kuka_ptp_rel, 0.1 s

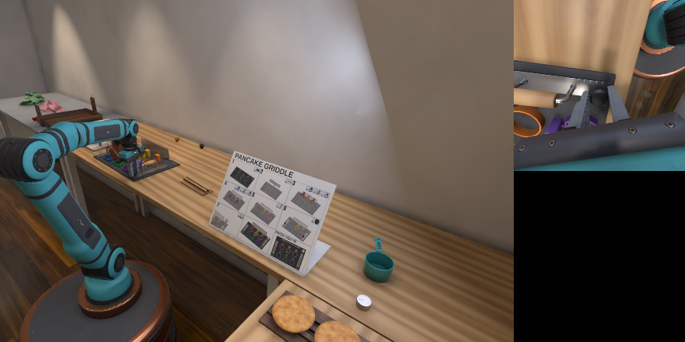R joints -28 -25 127 0 77 -78, 359 162 37, 0 0 -100, -96 -28 0, 28. Base. Camera -375 -1085 695, 74 52 -43, 58 -81 3

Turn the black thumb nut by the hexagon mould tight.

PTP_REL {A1 0.05, A2 0.00, A3 0.00, A4 -0.01, A5 -0.02, A6 11.90}
GRIP(19.1)
